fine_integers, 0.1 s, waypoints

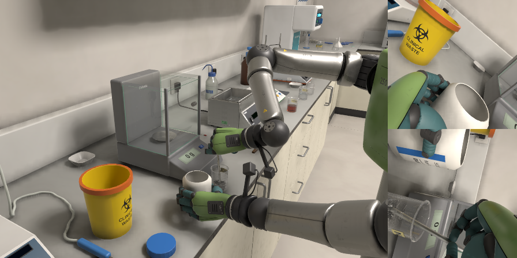R 545 -132 1015, 23 -82 -52, 97 25 3, 0, tips 17 37 106, 19 52 108, 7 45 63, -10 43 56, -22 42 51. L 605 11 965, 23 -93 -27, -97 -24 1, 72, tips 15 -4 124, 21 -91 125, 4 -91 125, -12 -90 122, -27 -86 109. Camera 623 745 1448, -1 -92 -38, -100 1 0
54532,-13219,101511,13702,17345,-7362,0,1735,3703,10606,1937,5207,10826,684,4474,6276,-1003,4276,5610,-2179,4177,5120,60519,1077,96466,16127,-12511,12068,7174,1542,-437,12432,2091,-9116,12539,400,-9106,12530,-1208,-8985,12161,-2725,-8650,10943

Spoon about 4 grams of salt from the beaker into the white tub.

54494,-13888,100939,14631,18324,-6330,0,1926,5168,9696,2200,3732,9792,682,4476,6267,-1049,4251,5638,-2122,4104,5128,60517,1049,96458,16086,-12527,12051,5643,1578,-3437,12134,2052,-7239,12524,491,-8030,12429,-1229,-8439,12164,-2723,-8647,10943
